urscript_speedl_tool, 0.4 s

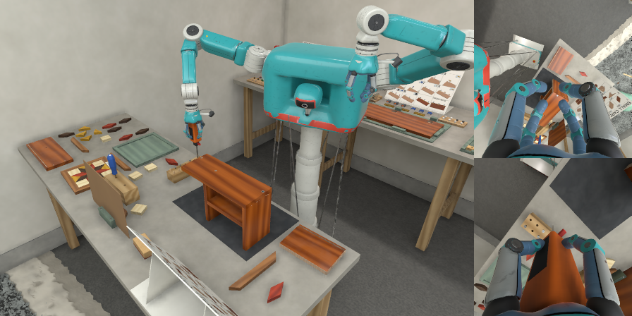R -210 733 1406, 1 100 2, -75 2 -66, 35, tips 0 -25 122, 26 0 122, 0 23 122, -22 0 122. L 356 379 959, -1 100 -1, 56 0 -83, 29, tips 0 21 123, 22 0 123, 0 -21 123, -22 0 123. Base. Camera 967, -1 52 85, 100 2 0

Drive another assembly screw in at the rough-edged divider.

speedl(in_tool([-0.088, 0.002, 0.036, 0.01, 0.01, 0.18]), a=5) # right
rq_move(215) # right
set_thumb([0.000, 0.000, 0.000]) # right
set_index([0.000, 0.000, 0.000]) # right
set_middle([0.000, 0.000, 0.000]) # right
set_ring([0.000, 0.000, 0.000]) # right
speedl(in_tool([0.000, 0.000, 0.000, 0.00, 0.00, 0.00]), a=5) # left
rq_move(196) # left
set_thumb([0.000, 0.000, 0.000]) # left
set_index([0.000, 0.000, 0.000]) # left
set_middle([0.000, 0.000, 0.000]) # left
set_ring([0.000, 0.000, 0.000]) # left
set_base([0.000, 0.000, 0.000])
